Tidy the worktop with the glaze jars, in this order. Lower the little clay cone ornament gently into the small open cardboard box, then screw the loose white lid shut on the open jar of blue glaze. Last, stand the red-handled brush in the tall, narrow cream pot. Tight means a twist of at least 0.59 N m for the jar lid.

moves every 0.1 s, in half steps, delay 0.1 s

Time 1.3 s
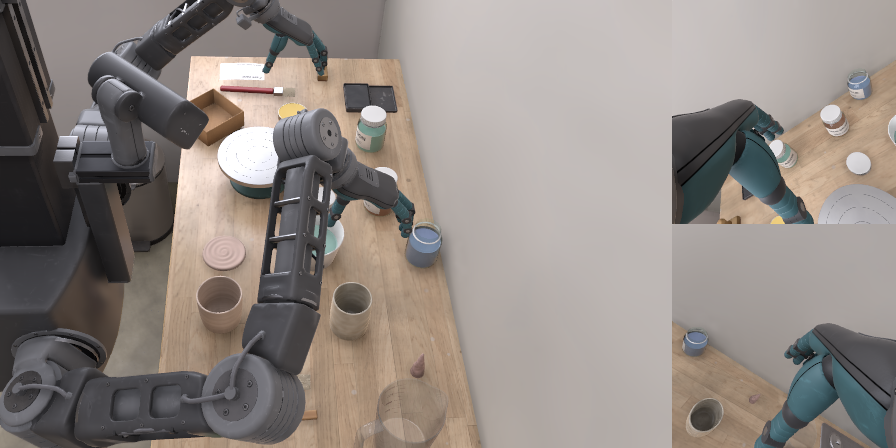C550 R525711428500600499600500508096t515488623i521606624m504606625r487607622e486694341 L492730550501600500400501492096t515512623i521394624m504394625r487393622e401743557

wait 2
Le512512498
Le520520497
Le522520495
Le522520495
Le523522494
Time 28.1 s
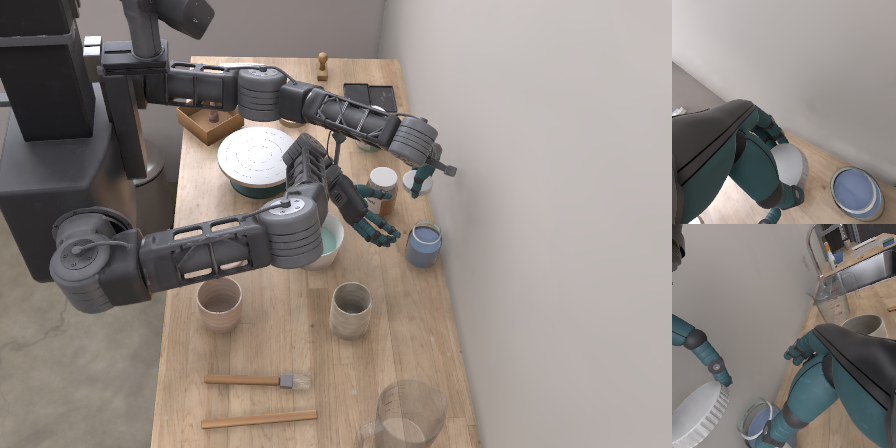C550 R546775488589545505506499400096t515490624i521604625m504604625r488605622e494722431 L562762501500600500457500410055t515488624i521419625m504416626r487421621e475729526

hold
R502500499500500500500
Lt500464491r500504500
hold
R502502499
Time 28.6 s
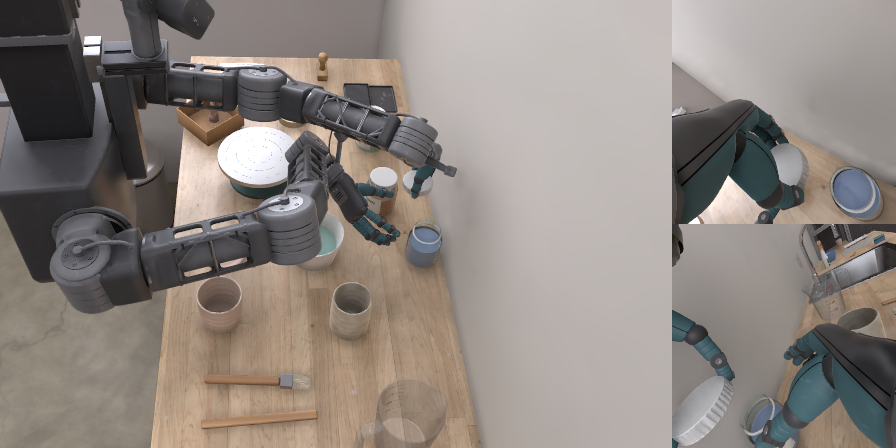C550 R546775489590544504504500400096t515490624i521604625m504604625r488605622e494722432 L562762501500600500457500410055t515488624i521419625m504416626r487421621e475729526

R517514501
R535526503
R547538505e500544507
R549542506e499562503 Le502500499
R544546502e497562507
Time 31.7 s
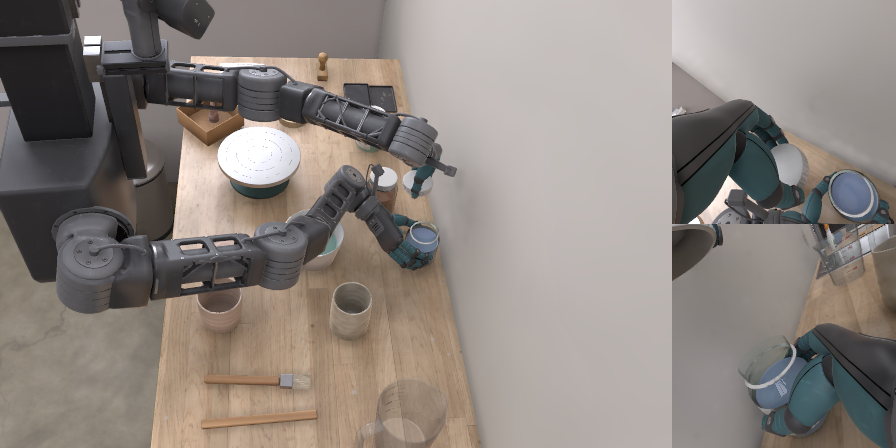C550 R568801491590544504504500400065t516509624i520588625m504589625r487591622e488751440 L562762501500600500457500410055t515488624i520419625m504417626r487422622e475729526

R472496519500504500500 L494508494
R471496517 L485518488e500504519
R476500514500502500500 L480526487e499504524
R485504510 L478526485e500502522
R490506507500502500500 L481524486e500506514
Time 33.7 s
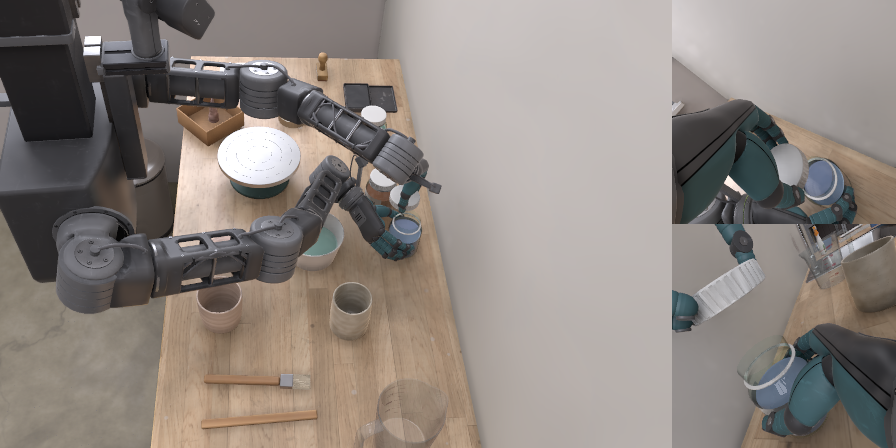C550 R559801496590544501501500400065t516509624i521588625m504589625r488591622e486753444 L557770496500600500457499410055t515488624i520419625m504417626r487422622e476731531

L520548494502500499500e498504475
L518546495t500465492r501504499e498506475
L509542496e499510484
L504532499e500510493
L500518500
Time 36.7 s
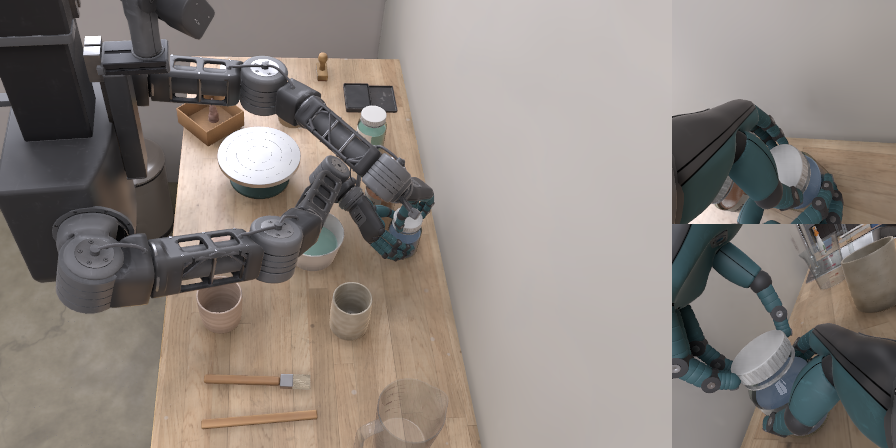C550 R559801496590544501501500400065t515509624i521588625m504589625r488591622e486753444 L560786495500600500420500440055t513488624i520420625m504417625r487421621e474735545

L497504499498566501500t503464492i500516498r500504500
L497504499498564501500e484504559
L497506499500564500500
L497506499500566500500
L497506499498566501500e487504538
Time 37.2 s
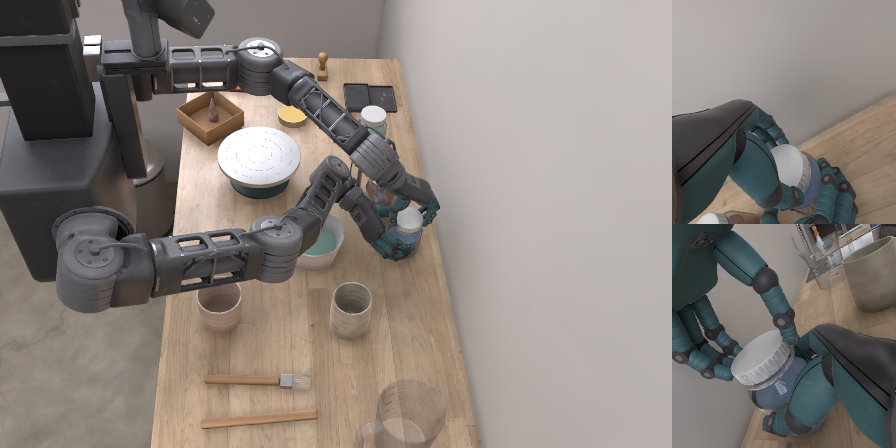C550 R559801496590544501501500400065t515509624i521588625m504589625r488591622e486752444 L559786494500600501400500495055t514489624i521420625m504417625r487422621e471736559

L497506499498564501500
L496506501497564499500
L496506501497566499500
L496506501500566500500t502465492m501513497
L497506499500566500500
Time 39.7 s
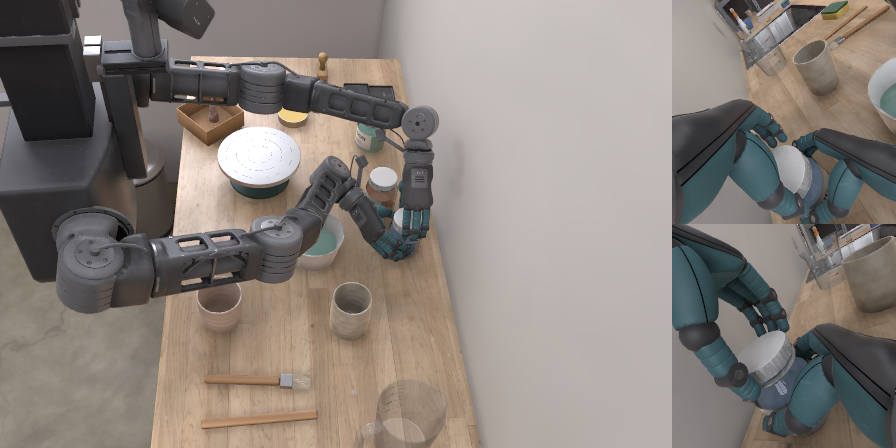C550 R559801496590544501501500400065t515509624i521588625m504589625r488591622e486752444 L557787495500600500492500600077t515500624i522409625m504408625r487409622e474741545

L502500503
L504498502502490499500
L502498499502472499500t500499500e489506545
L500502500500450500500
L500502500500430500500
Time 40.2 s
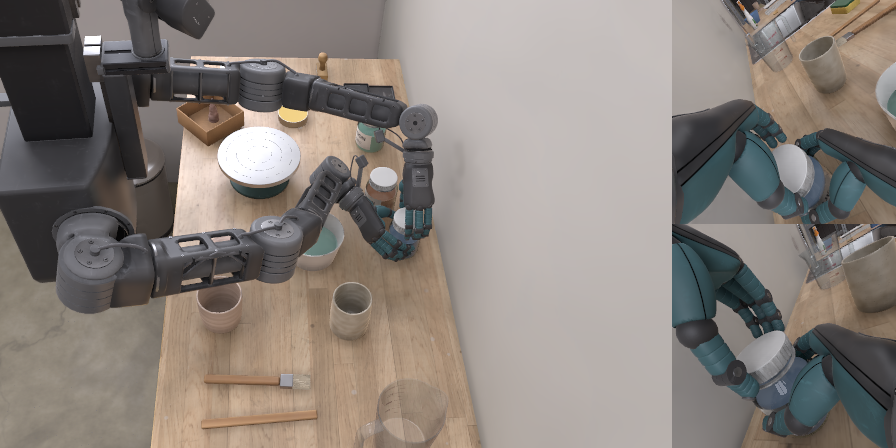C550 R559801496590544501501500400065t515509624i521588625m504589625r488591622e486752444 L557787495500600501478499598074t515498624i521410626m504409625r487409621e472742553

L501502497500418500500e478490572
L501500494500416500500
L502500496500418500500e489482531
Rt503547487i500472496r500492500 L502500496500420500500
L503500498499418498500
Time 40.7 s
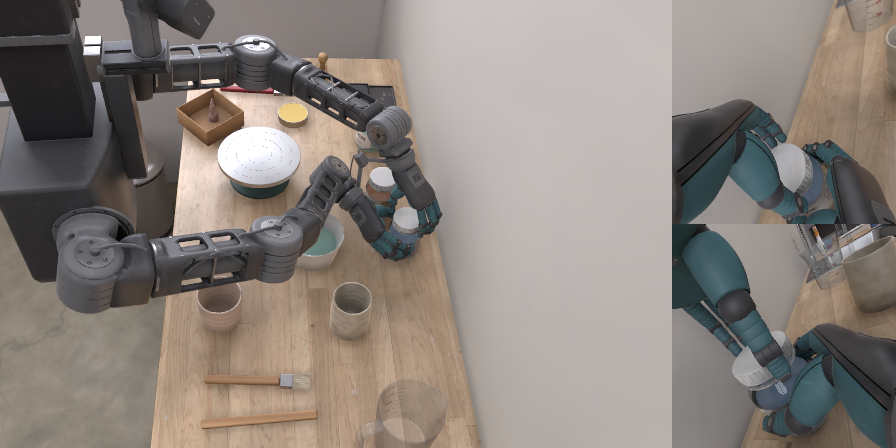C550 R559801496590544501501500400065t515509624i521588625m504589625r488591622e486753444 L558787495500600501414499552074t515498624i521410626m504409625r487409621e468738565

L504498499499416498500
L504500499500412500500
L503498498500410500500
L503500498500412500500
L503500501500412500500
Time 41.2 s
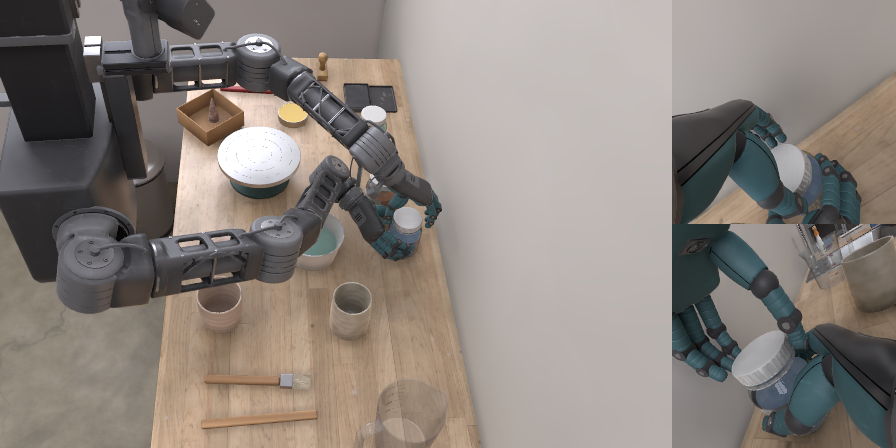C550 R559801496590544501501500400065t515509624i522587625m505589625r488591622e486753444 L559787495500600500402500482074t515498624i521410626m504409625r487409621e472735555

L503502501502412499500e519496416
L502502499503412501500
L500500500501416502500
L499502498500432500500
L497504499500452500500
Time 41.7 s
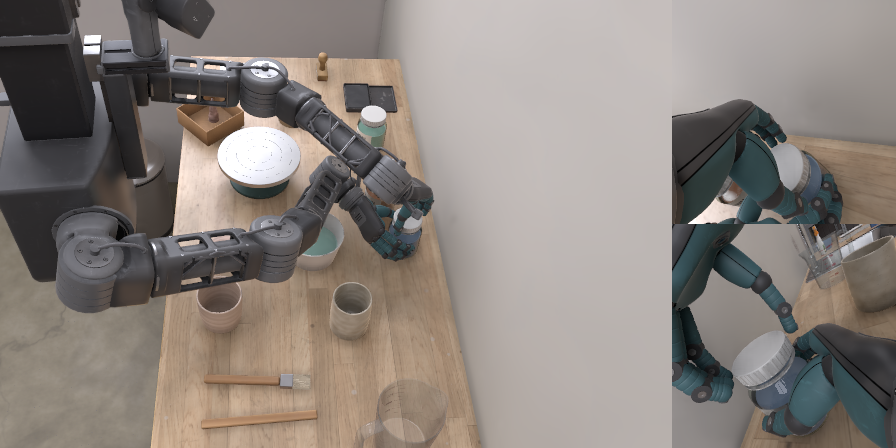C550 R559801496590544501501500400065t515509624i522587625m505589625r488591622e486752444 L560786495500600500443500418074t515497624i521410626m504409625r487409621e475735531

L497502499501474502500
hold
hold
Lt500499500m500501500r500501500
Lt500488500i500511500m500512500r500512500
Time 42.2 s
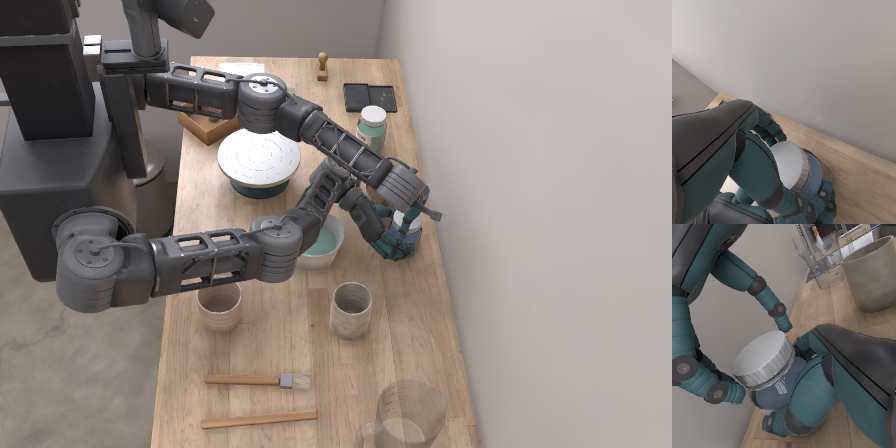C550 R559801496590544501501500400065t515509624i522587625m505589625r488591622e486752444 L560787495500600500457500410074t515497624i521410626m504409625r487409621e475735526

hold
Lt500489500i500511500m500504500r500511500
L499502498i500503500m500502499r500501500
Lt501476496i500512498m500507498
Lt503460489i499522496m500513497
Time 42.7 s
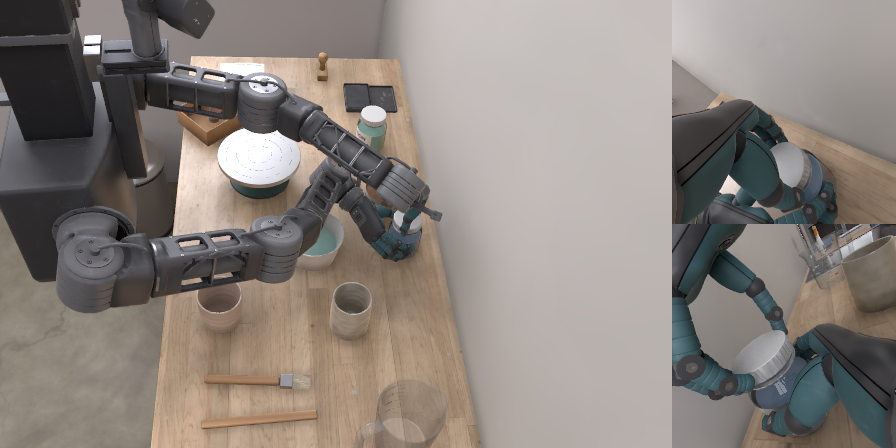C550 R559801496590544501501500400065t516509624i522588625m505589625r488591622e486752444 L560787495500600501457500410059t515489625i521417626m504415625r487420622e475735526

L499500498500510500500t503457487i499524495m500515497
L499500498500526500500t503456486i499529494m500519496r501504500
L500500500500548500500m501520496r501505500e500494569
L500500500497566499500r501507499
L497500499498576501500t503458487i500527495m501518497
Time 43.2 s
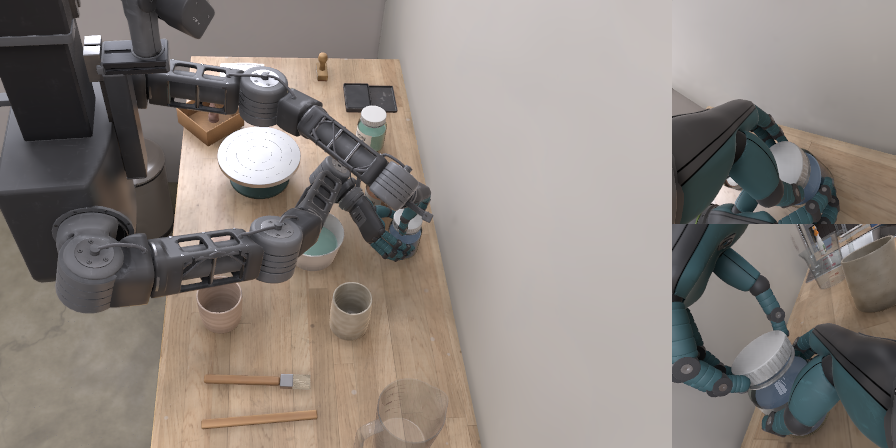C550 R559801496590544501501500400065t516509624i522588625m505589625r488591622e486753444 L560787495500600501435500424056t516487625i521418625m503415625r487421622e475735539

L496500498500578500500t502461489i500525496m501516497
L498500497499580498500t502463490i499522496m501515497r500504500e486498576
L499500498498580501500t501466492i499520497m501514498
L498502501498578501500t501468492i499518497m501513498r500503500
L497502499497578499500t501469493
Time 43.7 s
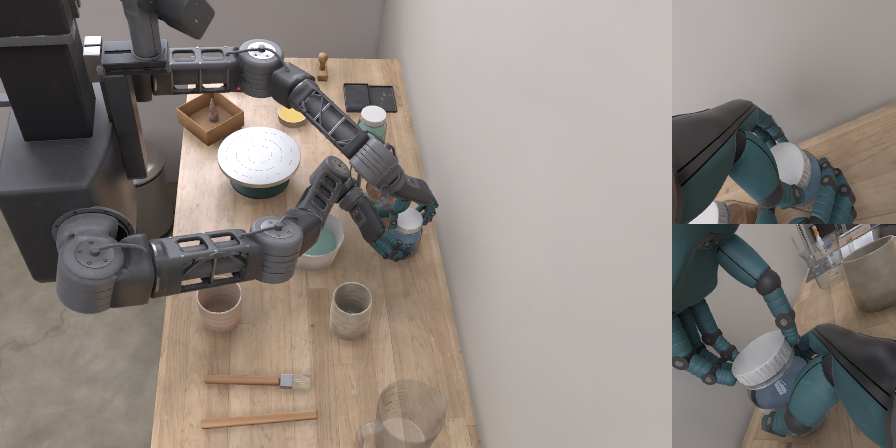C550 R559801496590544501501500400065t516509624i522588625m505589625r488591622e486753444 L559787495499600501401500487056t516488625i521418625m504416625r487422622e471736559

L497502499498580501500i500517498m500512498e483508540
L497502499498580501500t502466493i500518498r500503499
L497502499498580501500t502464492i499519497m500513498r500504499
L497502502497580499500
L498502501497570499500
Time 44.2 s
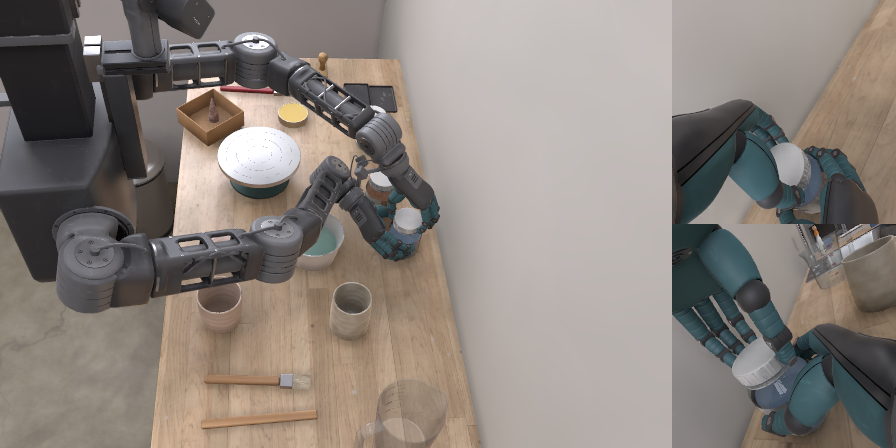C550 R559801496590544501501500400065t516509624i522588625m505589625r488591622e486753444 L558787495500600501418499557056t515489624i521419625m503417625r487423621e468740565

L498502501498554501500
L499502498498542501500
L499500498498534501500
L499500498500530500500
L499500498500532500500t497464491i500520497m502512498
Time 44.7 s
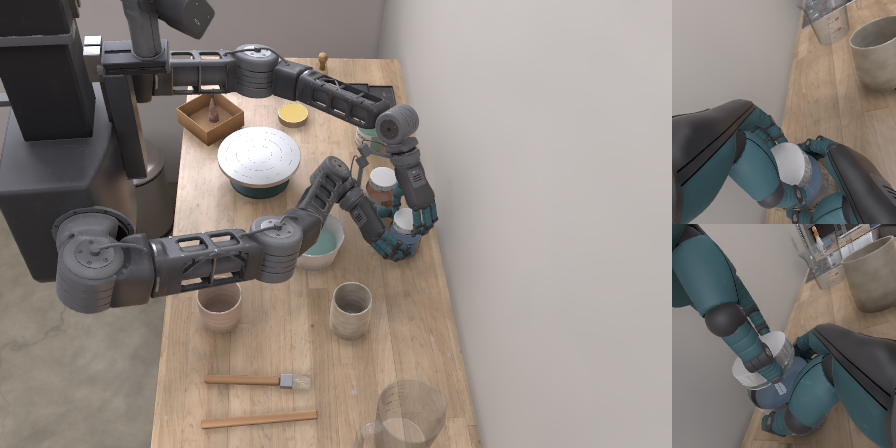C550 R559801496590544500500500400065t516509624i522588625m505589625r488591622e486753444 L558787495500600500450500586056t519488625i520418625m503417626r487424621e470743559

L497502499498532501500
L497502499498532501500t491464491r501501500
L497502499500526500500t489462490i501523496m502513497r501500500
Lt488464490r501503500
Lt487466491i500520496
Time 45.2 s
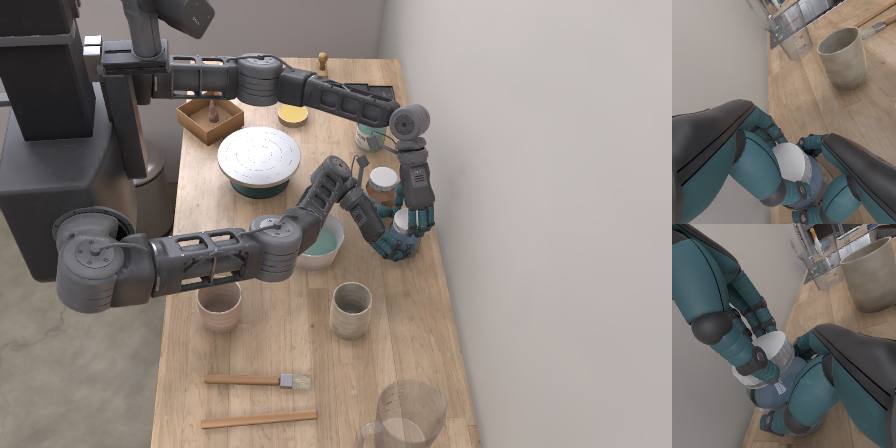C550 R559802496590544499499500400065t518508624i522588625m504589625r488590622e485753445 L557787495500600500471500596053t523486624i521420625m503418626r487424621e472742553

Lt485468492i500518497m502512498r501503500
Lt484470493i500516498m502511498
L498502501497508499500t483470493
Rt499548487m500484498r501492500 L498502501497516499500t482471493i501515498
L500502500500516500500m502511498
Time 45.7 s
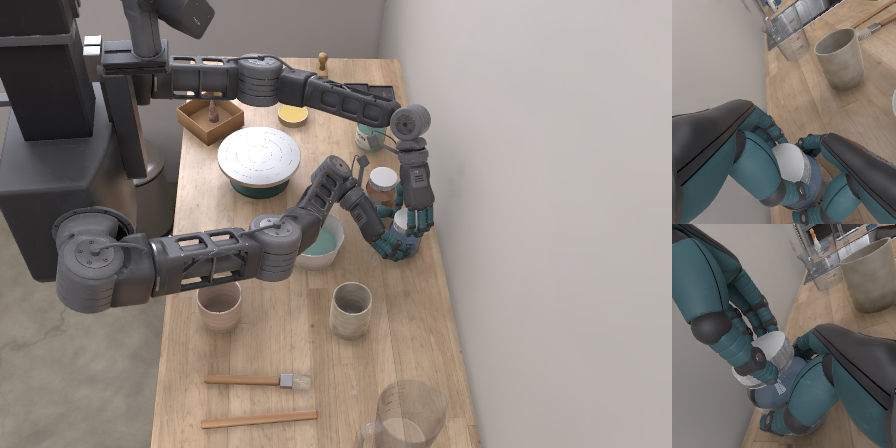C550 R559802496590544499499499400065t518508624i522587625m504589625r488590622e485753445 L557787495500600500473500596054t522487624i521420626m503418626r487424622e472743553

Lr502503499
Lt482470492
Lt482469492i500516498m502512498r502504499
Rt498548487m500485498 Lt485469492i500515498m501511498
Lt493486498i500507499m501505499r501502500
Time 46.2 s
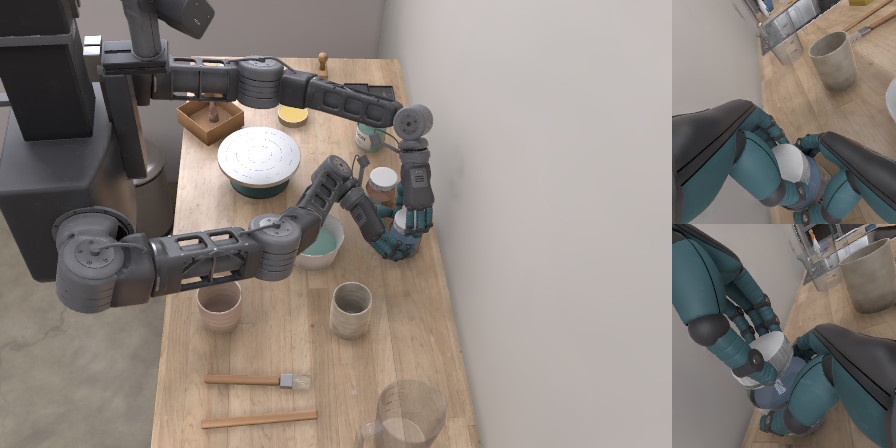C550 R559802496590544498498499400066t518508624i522587625m504588625r488589621e485753445 L557787495500600500476500597053t522487624i522421626m504418626r487423622e472742551

Lt500501500i500499500m500499500r500499500
Lt499502500i500497500m500497500r500497500
Lt498504500i500496500m500495500r500495500
Lt494512500i500489500m500489500r500486500
L500500500t491513500i500489500m500492500r500486500
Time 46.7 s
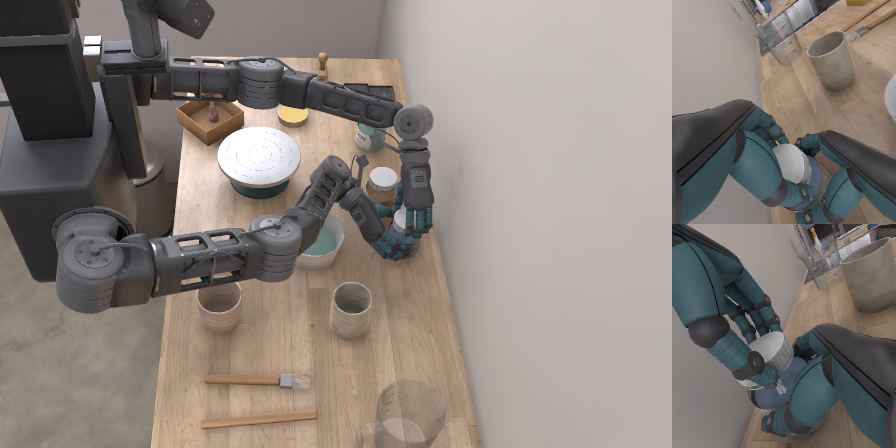C550 R559801496590544500500500400065t516508624i522587625m504589625r488590622e486753444 L557787496500600500478500598062t524492624i522417626m504413626r487419622e472742551

Lt491510500
Lt495502500i499497500
L499490498t499498500
L500474500t500497500e501482504
L500466500e502474506
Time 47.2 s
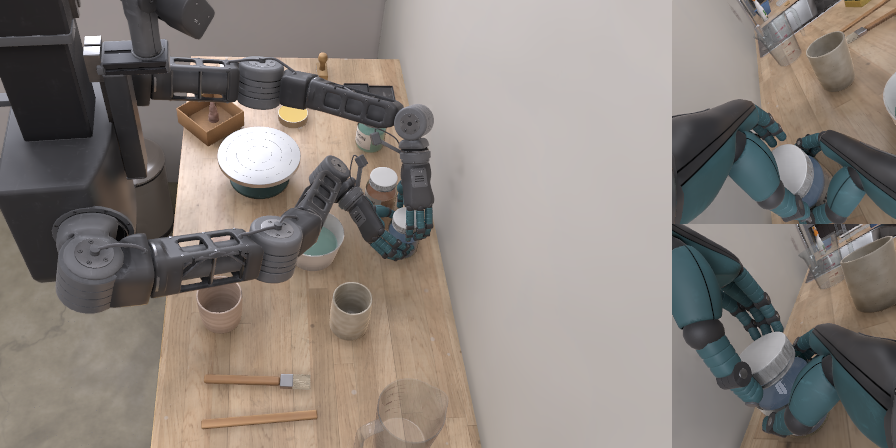C550 R559801496590544501501500400065t515508624i522587625m504589625r488590622e486753444 L557786495500600500478500598080t515501624i521406626m504407626r487407622e473741551

L500468500e501484502
L500478500e500492500
L499490498
hold
hold
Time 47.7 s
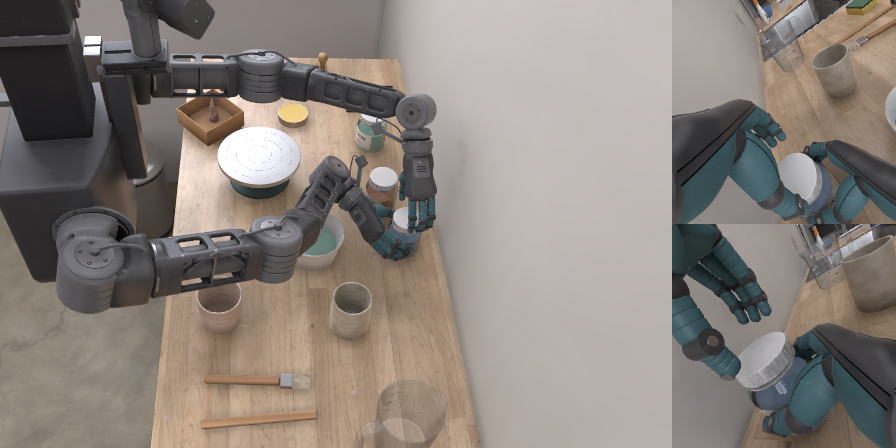C550 R559801496590544501501500400065t515508624i522587625m504589625r488590622e486753444 L557780495500600500478500598079t515500624i521406626m504407626r487407622e473738552

Rt501546489i499474497r500492500 L500496500t500499500m500501500r501501500
R502504499t500523498i499487500m500493500r500496500 L500478500t500488500i500511500m500512500r501512500
Rt500499500i500501500m500500501r500501500 L500452500
Rt500498500i500502500m500502500r500502500 L500426500t500489500i500510500m500510500r500510500
R501504497t500497500i500504500m500504500r500504500 L498410504500498500500t500497500i500503500
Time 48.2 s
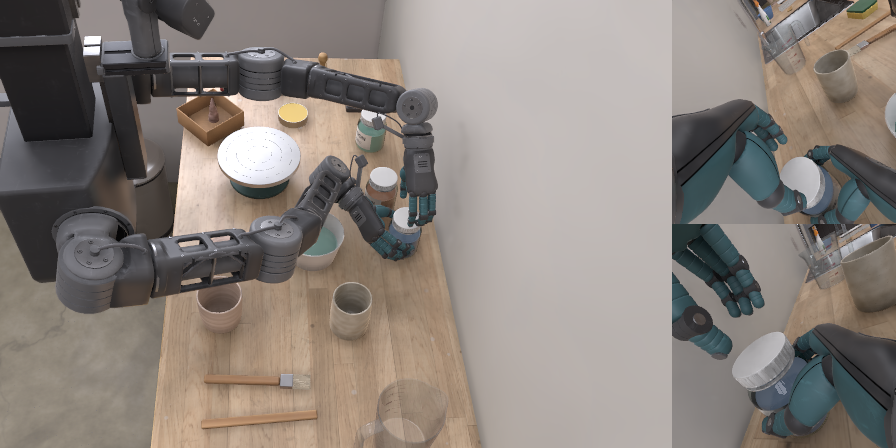C550 R559802496590544501501500400069t515506624i522588625m504590626r488591622e486753444 L557773496500600500478500598058t515490624i521416626m504418626r488417622e473734551

Rt500487499i500511500m500512499r500510500 L487418523500486500500t500502500i500499500m500501500
Rt500483499i499511501m500514500r500513500 L475442545502474499500t500493499i500504499m500503499e476482580
Rt500489500i499507500m500507500r499507500 L468478560500466500500t500498500i500503500m500501500e464494601
Rt500499500m500499500r499499500 L466504561500462500500t500491499i500505499m500503499
Rt500504501i500499500 L464520562500460500500t500501500i501500500m500499500
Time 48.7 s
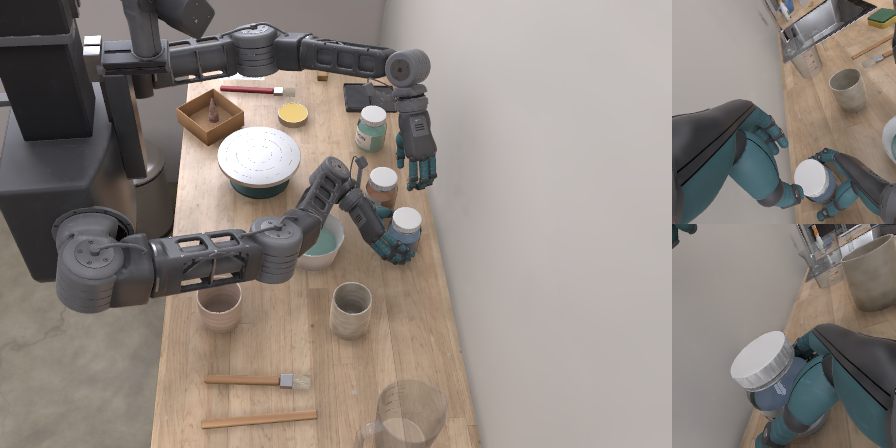C550 R559802496590544501501500400096t515489623i521600626m504603625r488603622e486753444 L552758505500600500459500591049t515484624i521421625m504421625r488420622e466730570

Rt500504501 L463520560500460500500i500499500
Rt500503501 L464520562498462501500
L466520561498462501500
L466520561501460502500t500501500
L466520561501460502500
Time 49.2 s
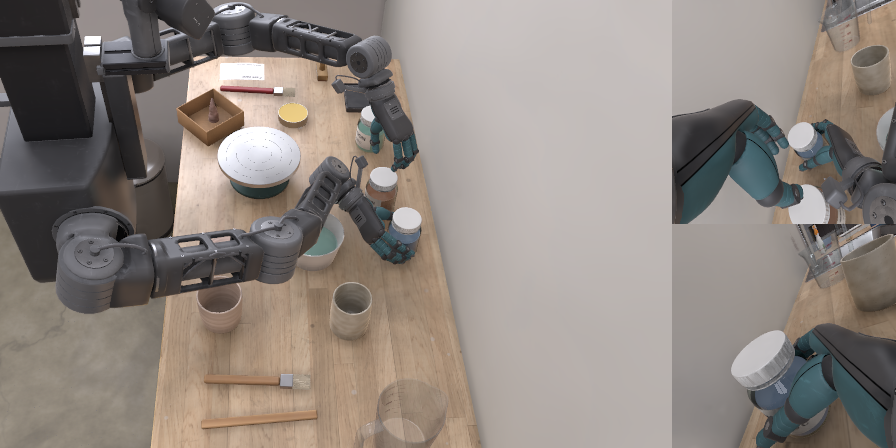C550 R559802496590544501501500400091t515494625i521600626m504600625r487601622e486753444 L542763522500600500429501570050t515485624i521421625m504421625r488420622e452732590

L465520564500462500500e442498550
L465520564500462500500e443494547
L464520562500462500500
R499496498 L466520561500460500500
R490476499 L466516561500460500500
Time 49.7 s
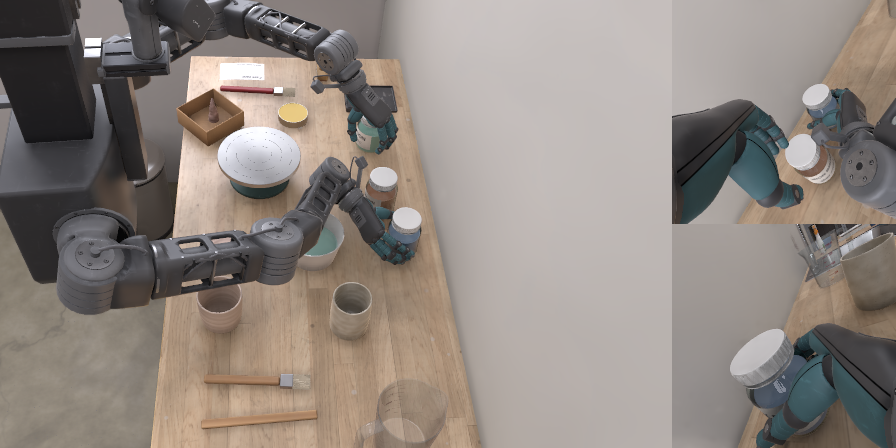C550 R559802496590544501501500400091t515494625i521600626m504600625r487600622e486753443 L532768539501600500409501541050t515485624i521421625m504421625r488420622e436732602

R479464502 L466520561501462502500
R469452501 L464520562501462502500
R467446498 L464520562500460500500
R467440498 L466518561500460500500
R469438497500498500500e516436487 L466518561500462500500
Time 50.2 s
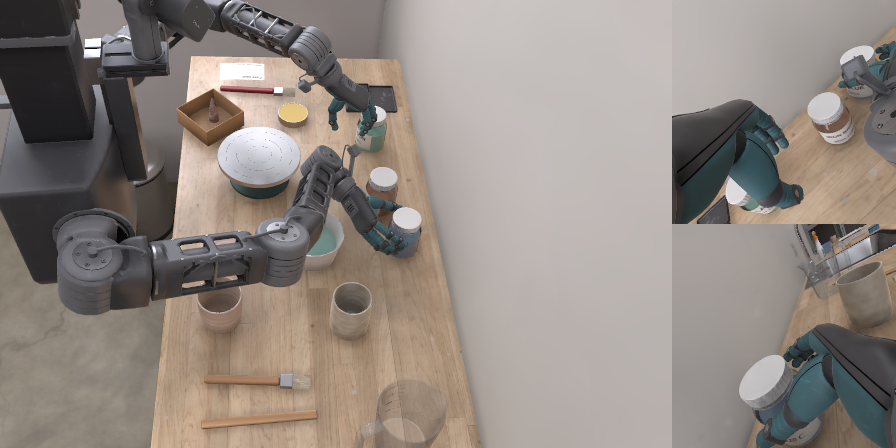C550 R552791496590544501501500400091t515494625i521600626m504600625r487600622e490746438 L523774555500600500400500505050t515485624i521421625m504421625r488420622e422733609

R477426487500494500500e520406475 L465518564500462500500
R490414466498490501500e524396453 L465520564500462500500
R492424438493484504500e521396426 L465522559501462502500
R490438416488478508500e515404399 L465520559501462502500
R487454401484476513500e507426383 L466520561502460499500
